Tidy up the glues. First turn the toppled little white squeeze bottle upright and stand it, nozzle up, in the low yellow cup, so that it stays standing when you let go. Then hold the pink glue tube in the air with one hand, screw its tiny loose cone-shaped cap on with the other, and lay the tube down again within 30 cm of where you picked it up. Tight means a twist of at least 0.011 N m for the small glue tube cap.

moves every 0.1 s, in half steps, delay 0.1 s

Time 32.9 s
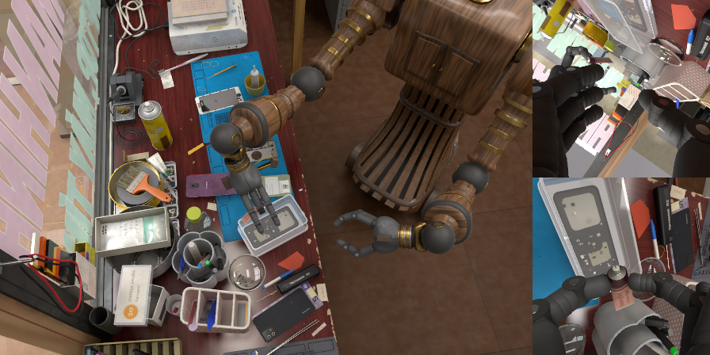C562 R496790379533586462528453417013t500482629i523585642m500513631r477583642e529767463 L549787359408535519501550413033t500526645i523475646m500475646r477475646e647807409

R533492480509550476500
R533492480509550476500
R533490480509550476500
R530492483509552476500 L499498502
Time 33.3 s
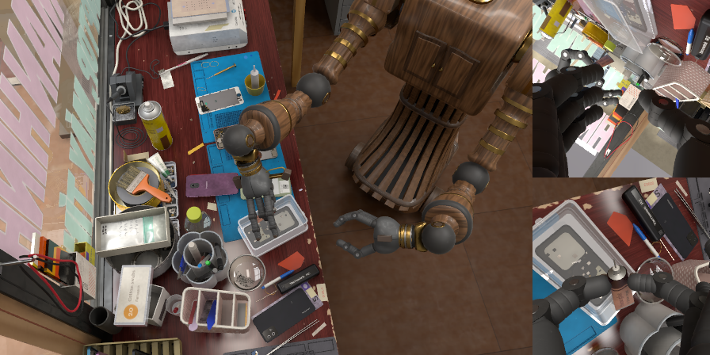C562 R504788373532583455480459411013t500482629i523582643m500513631r477583642e534772462 L549787359408535519501550413033t500526645i523475646m500475646r477475646e647807408

R527490485507552475500
R529488485507550475500
R527486485507550475500 L501498503
R523490483507550475500
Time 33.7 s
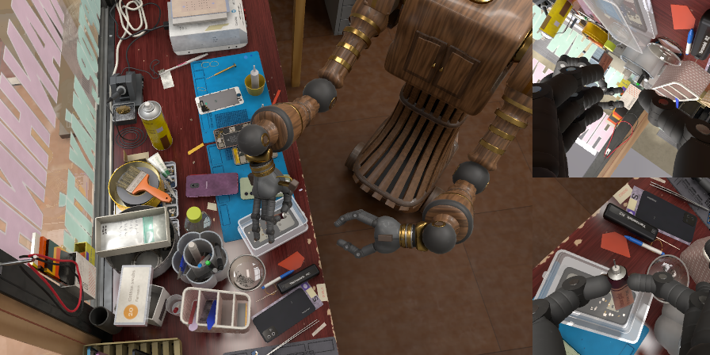C562 R511786369529580448441472424013t500482629i523582643m500513631r477583642e538778462 L549787359408535519501550413033t500526645i523475646m500475646r477475646e647807409

R516490485507550475500 L496500500
R516488487507550475500
R516486487507550475500
R515488484508550473500
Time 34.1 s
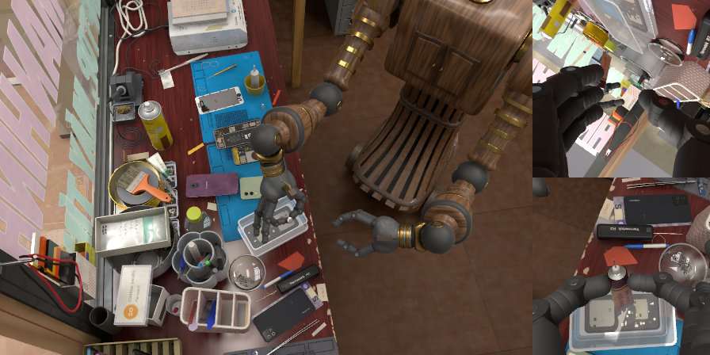C562 R514784366522578442413490452013t500482629i523582643m500513631r477583642e543781460 L548787359408535519501550413033t500526645i523475646m500475646r477475646e647807409

R513490483508550473500
R508490484507550475500
R508490484505548474500
R506490483505548474500
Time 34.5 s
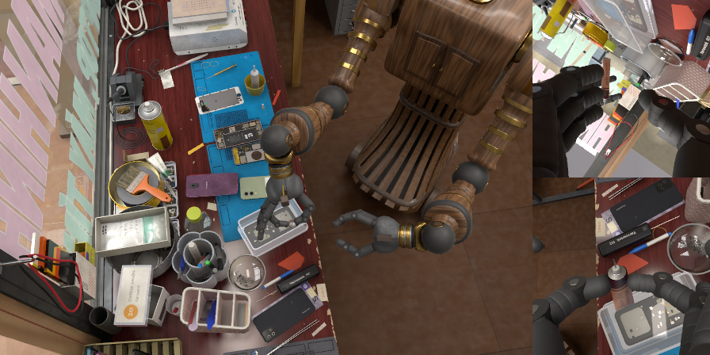C562 R516782362515578439401511489013t500482629i523582643m500513631r477583642e547782458 L549787359408535519501550413033t500526645i523475646m500475646r477475646e647807409

R504492484505550474500 L496496499
R504492484505550474500 L477484498494498498500
R501492485504548474500 L456470498487498495500
R501494485502544477500 L452470497487498495500
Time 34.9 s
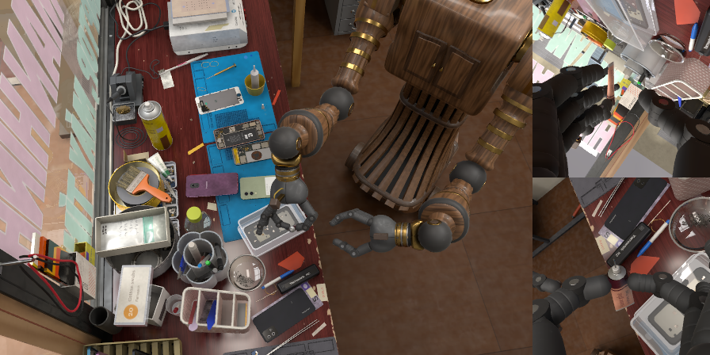C562 R517780359508578438408530526013t500482629i523582643m500513631r477583642e551781456 L545785359409537518502547412033t500526645i523475646m500475646r477475646e645806409

R501496485503538482500 L459474495489496496500
R502494488503526486500 L472480496491496496500
R502494494502516490500i500501500m500494496 L482484497
R500498500500508496500t500502499i500503499m500496497r500502499 L491492501498500499500
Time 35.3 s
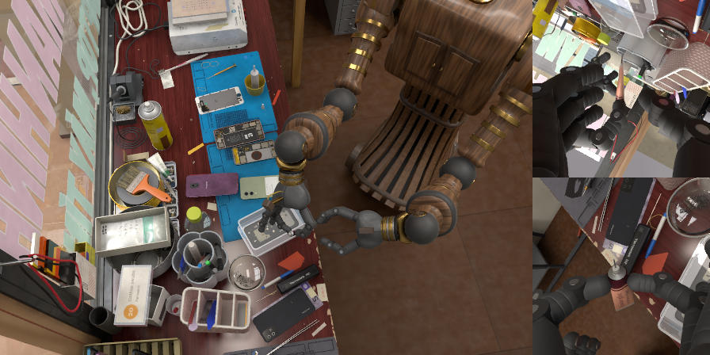C562 R517779356503579438422540548013t500482629i523582643m500513631r477583642e553779454 L537780358410541513505540409033t500526645i523475646m500475646r477475646e635800409

Ri500505497r500505498 L497498501
Ri500506497r500506497
R500498500500500500500i500505497r500505497 L499498502
R499498502 L497500503t500496500i500504500m500504500r500504500
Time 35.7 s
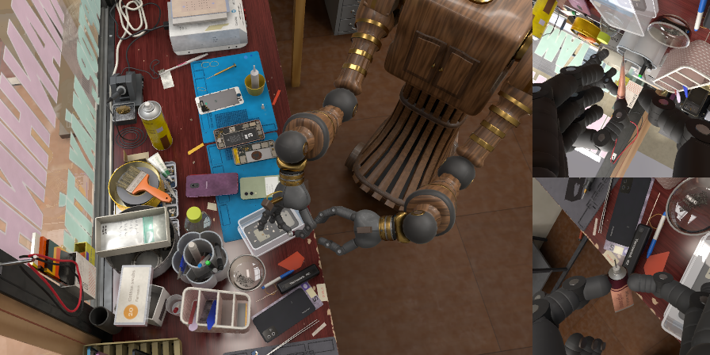C562 R517779355502579438424541550013t500482629i523588640m500513631r477588640e553779454 L536779358410541513505540408033t500526645i523475646m500475646r477475646e634799409

L481506504t500497500i500501500m500501500r500501500
L471514504t500494499i500503500m500503500r500503500
L466514504503502499500t500499500i500501500m500501500r500501500
R500498500i500501499r500501499 L466514504t500496499i500502500m500502500r500502500
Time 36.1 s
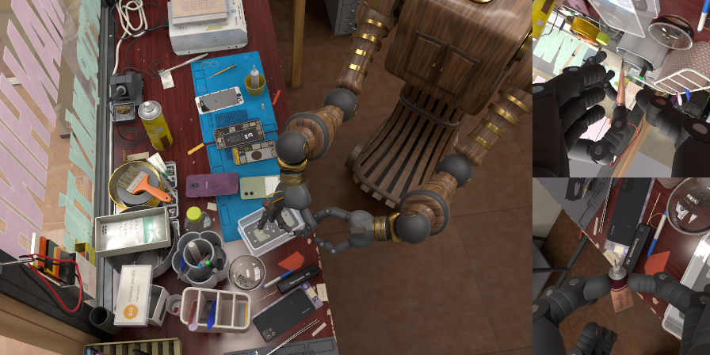C562 R517779356502579438424542550013t500482629i523589639m500513631r477590639e553779454 L532781359410541513505540409028t500523645i523477646m500477646r477477646e632798410

R498500499 L469514503t500501500
L474510505t500498500
L483504504t500501500
L490504503
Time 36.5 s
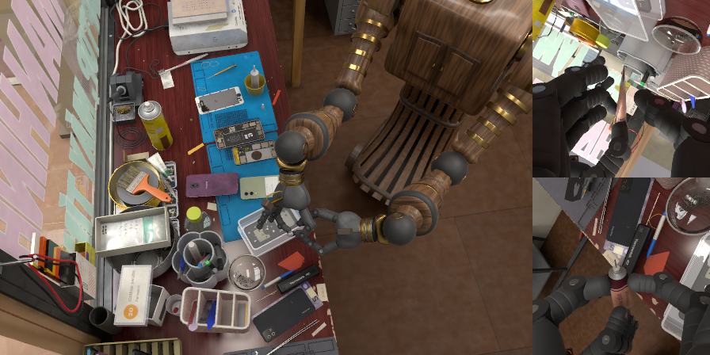C562 R516779356502579438424542550013t500482629i523590638m500513631r477590638e553779454 L525784359410541514505541409025t500522644i523479646m500479646r477479646e629795411

hold
hold
Lt500497500i500504500m500504500r500504500
L503498499
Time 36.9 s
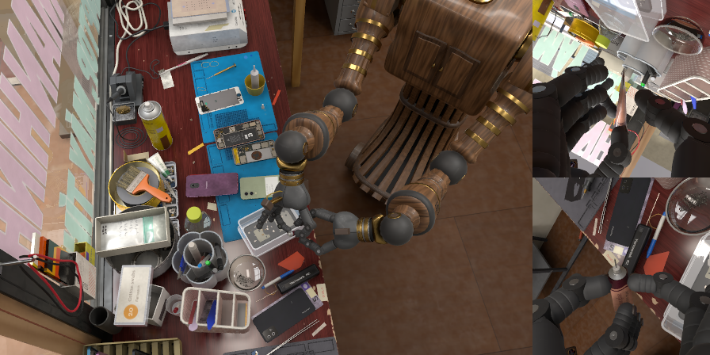C562 R516779356502579438424541550013t500482629i523590638m500513631r477590638e553779454 L524785359410542514505541409026t500522644i523479646m500479646r477479646e628795411

Lt500496500i500504500m500504500r500504500
Lt500496500i500505500m500505500r500505500
hold
R500498500 L502500501t500496500i500505500m500505500r500505500
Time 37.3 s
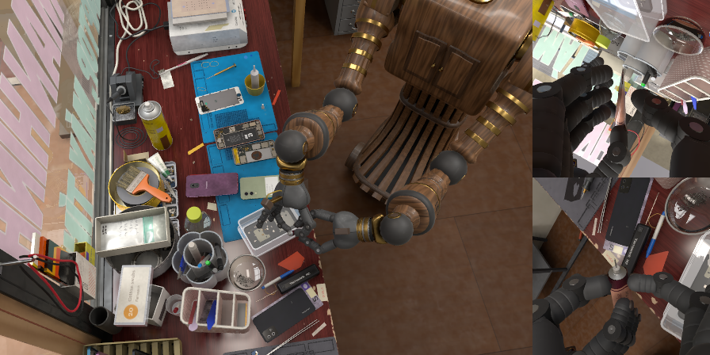C562 R516779356502579438424541550013t500482629i523590638m500513631r477590638e553779454 L524785360410542514505541409018t500519644i523483646m500483646r477483646e628795411

R501500496 L503500499i500505500m500505500r500505500
L503500499t500496500i500505500m500505500r500505500
Li500505500m500505500r500505500
Lt500496501i500505500m500505500r500505500
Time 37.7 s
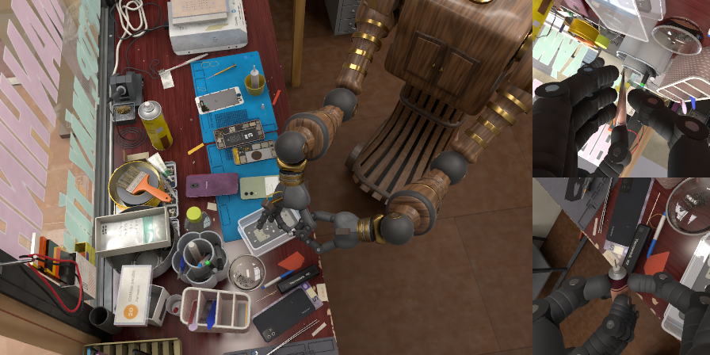C562 R517779355502579438424541550013t500482629i523590638m500513631r477590638e553779454 L525785359410542514505541409008t500515644i523489647m500489647r477489647e628795411

Lt500496501i500505500m500505500r500501500
Lt500501500i500505500m500505500
Lt500498499i500500499m500501499r500503499
Lt500494497i500501499m500502498r500505498
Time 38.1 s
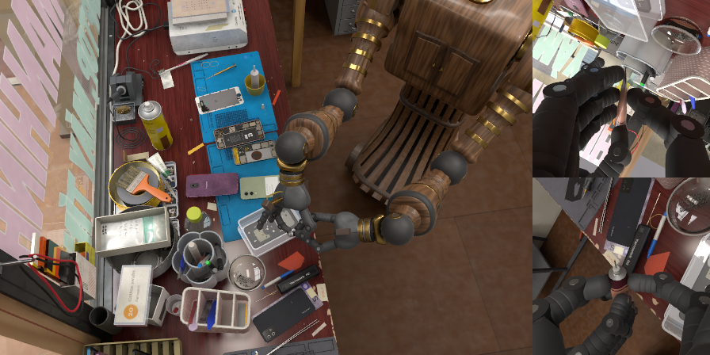C562 R517779355502579438424541550013t500482629i523590638m500513631r477590638e553779454 L525785359410542514505541409004t500514646i523494647m500492647r477490647e628795411

Lt500491496i500502498m500502498r500506498
Lm500503498r500505498
L499496504t500492497i500504499m500505499r500506498
hold
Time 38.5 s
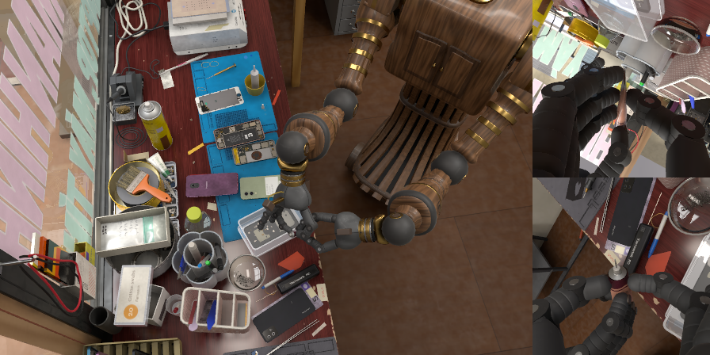C562 R517779355502578438424541550013t500482629i523590638m500513631r477590638e553779453 L525784359410541513505541409002t500512644i523494646m500492646r477491647e629795411

hold
hold
L499498502
Rt500501500m500498499
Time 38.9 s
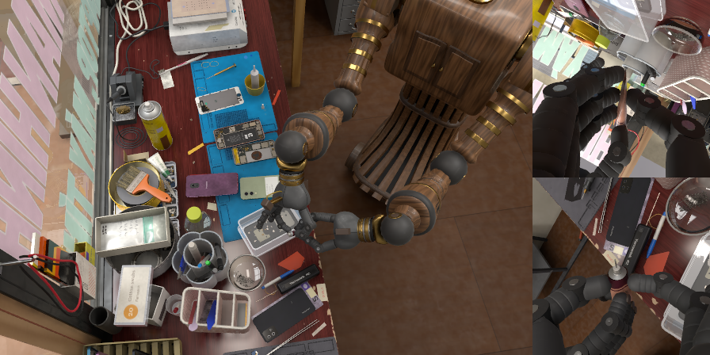C562 R516779356502579438424542550013t500482629i523590638m500513630r477590638e553779454 L525785359410542514505541409002t500512645i523494646m500492647r477491647e628795411

Rt500499500m500499500 L500500500
Rt500498500m500502500
R504500500t500497500m500503500 L503498499
Rt500496500m500505500
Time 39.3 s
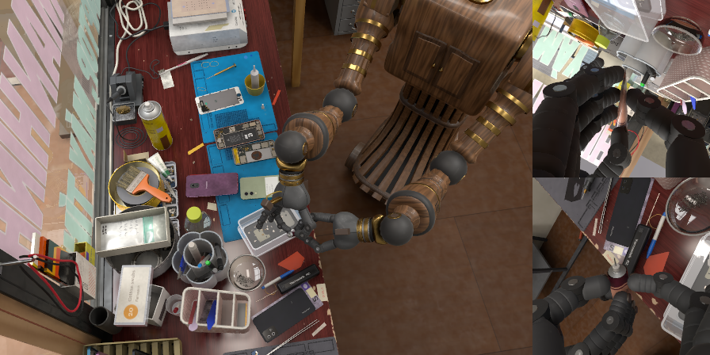C562 R516779355502579438424541550015t500481629i523590638m500514630r477590638e553779454 L524785359410542514505541409002t500512645i523494646m500493647r477491647e628795411

R501496503t500493500i500503498m500509500r500503498
Rt500496500i500508495r500508495 L502498501
Ri500508494r500508494
Ri500508494r500508494 L501500498
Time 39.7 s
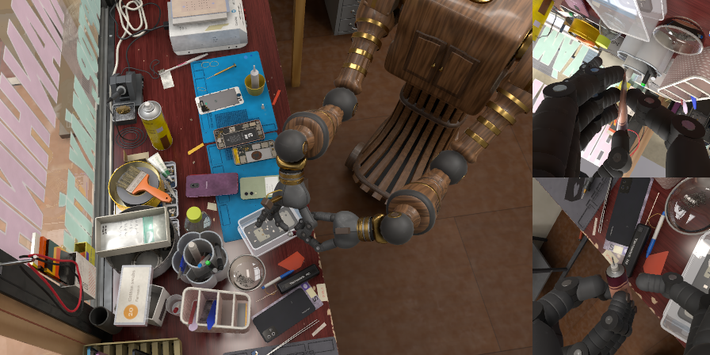C562 R516779356502579438424542550028t500476629i523595635m500522631r477595635e553779454 L524785360410542514505541409002t500512645i523494647m500493647r477491647e628795411

Ri500505495r500505496
R502498501i500504497r500504497
Ri500503498r500502498
R501490509t500495500m500505500
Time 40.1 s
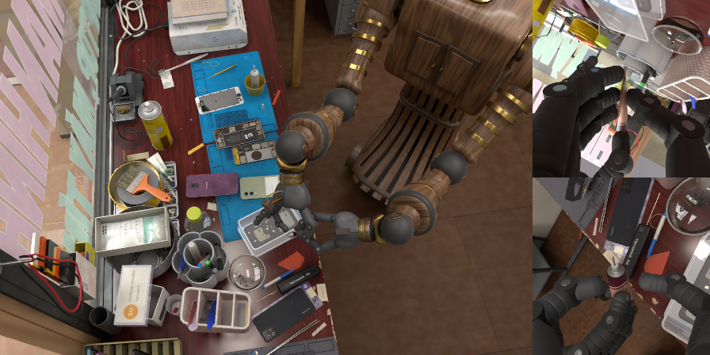C562 R517779355502579438424542550030t500475629i523602630m500523631r477602630e553779454 L524784359410542514505541409002t500512645i523494647m500493647r477491647e628795411

R499474521
R497464531
R499462532
R499468525
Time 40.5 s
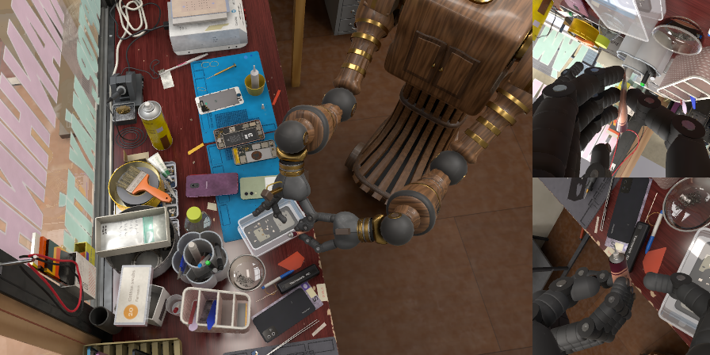C562 R516775359502578438424542550038t500472629i523603629m500527631r477602629e552779454 L524785359410542514505541409002t500512645i523494647m500493647r477491647e628795411

R498478516
R502486511
R502492505
R497498501
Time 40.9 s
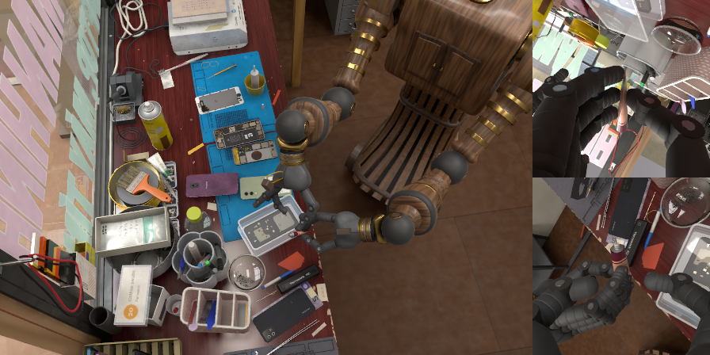C562 R517769363502578438424541550040t500470629i523603629m500528631r477602629e551779455 L525784359410542514505541409002t500512645i523494647m500493647r477491647e628795411

hold
hold
hold
hold
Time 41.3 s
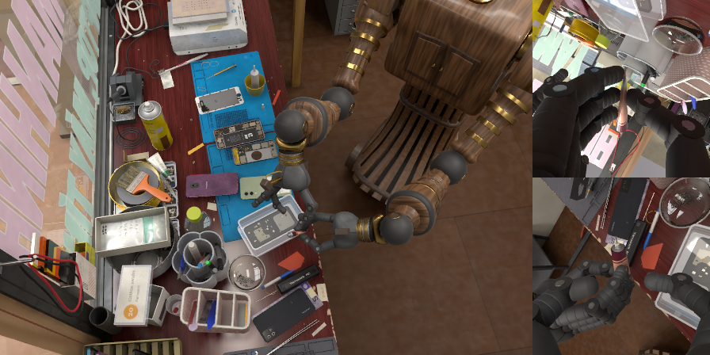C562 R516769363502579438424542550040t500470629i523603629m500528631r477602629e551779455 L524785359410542514505541409002t500512645i523494647m500493647r477491647e628795411

hold
hold
R504498500t500498502m500502502 L504500500
Rt500489510m500511510
Rt500472517m500528516
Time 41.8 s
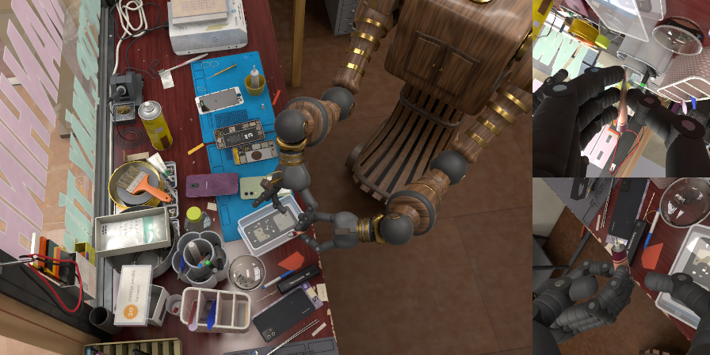C562 R516769363502579438424542550042t500470630i523603629m500529632r477602629e551779454 L524785359410542514505541409002t500512645i523494647m500493647r477491647e628795411

Rt500463515m500535514 L500498500
Rt500465507m500531507
R501498503 L501496503
R501500498t500487498m500511499 L503500499
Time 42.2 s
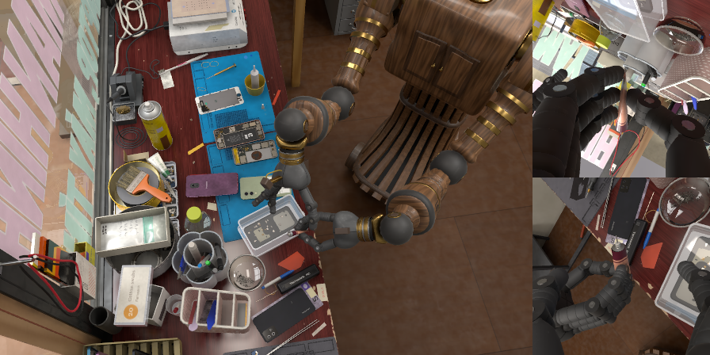C562 R516769364502578438424542550115t500433646i523603629m500566647r477602629e551779455 L524784360410542514505541409002t500512645i523494647m500493647r477491647e628795411

hold
L501498498i500504498m500505498r500504499
R502498501t500499500
R495486509499496504500t500509500m500491500
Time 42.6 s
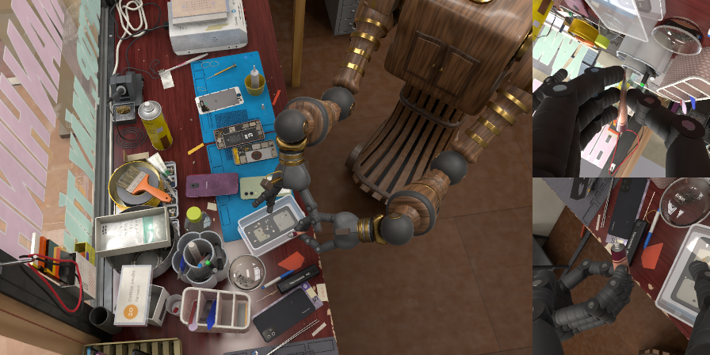C562 R516769363502579438424542550126t500424645i523603629m500574646r477602629e551779455 L524785359410542514505541409002t500512645i523494646m500493647r477491647e628795411

R483464523496486509500t500513500m500487500
R469456542492476516500m500488500
R458468559489468524500t500509500m500489500
R457488569489462528500t500507500m500488500
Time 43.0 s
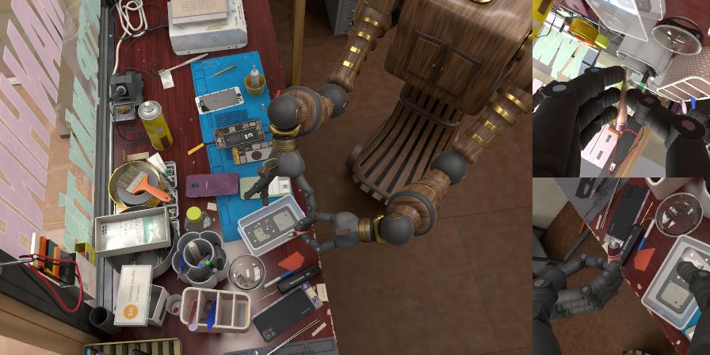C562 R512762370503576435414536537107t500436645i523603629m500561647r477602629e546778457 L524785359410542514505541409002t500512645i523494646m500493647r477491647e628795411

R459504574490456533500t500507500m500488500
R466518579491454535500t500507500m500488500
R477526583493456536500t500507499m500488500
R485534584495456536500t500507499m500488500
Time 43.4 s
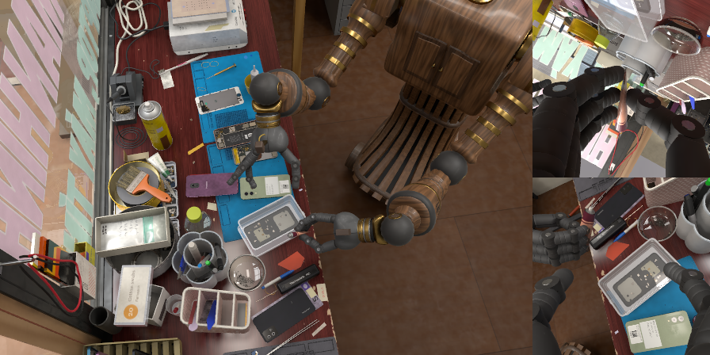C562 R504764386506572431401513504086t500443646i523603629m500548647r477602629e535785469 L525785359410542514505541409002t500512645i523494646m500493647r477491647e628795411

R488544583497456535500t500508500m500488500
R495552581502454535500t500509500m500488500 L505504498494500500500
R503558582504454536500t500509500m500488500 L519508494484502498500
R509558583504454536500t500510500m500488500 L528508494478502496500
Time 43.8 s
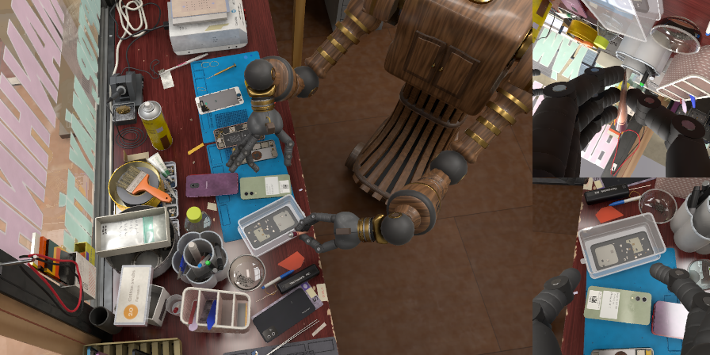C562 R502775405509574433406485470065t500451645i523603629m500534647r477602629e528795488 L525785359410542512505537407002t500512645i523494646m500493647r477491647e628795411

R514558580504452534500t500509500m500488500 L530508494476502495500
R515556578508452531500t500510500m500489500 L531512492476504495500
R511552577509452531500t500511500m500495500 L531512492475504497500
R511546573508450531500t500512500m500495500 L533510491475502497500
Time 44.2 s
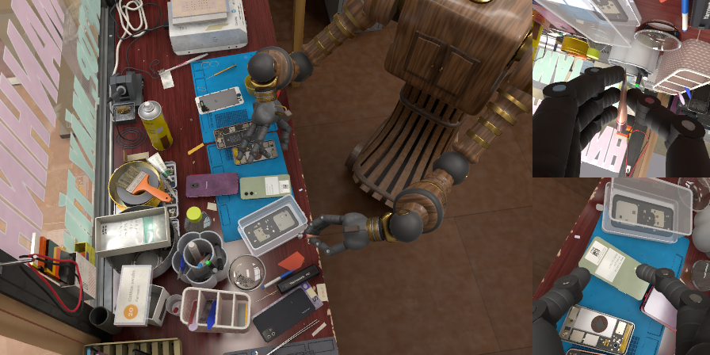C562 R505788423512579440429465439041t500461645i523603629m500521647r477602629e525802509 L532788357412547506503520402002t500512645i523494646m500493647r477491647e631799412

R510540570508450529500t500512500 L533510493476502495500
R503534570509450527500t500513500 L530508494476502495500
R498530568509450527500t500504499m500498499 L528510494476502495500
R494526566510448525500t500504499i500498501m500493498r500498502 L528510494476502495500
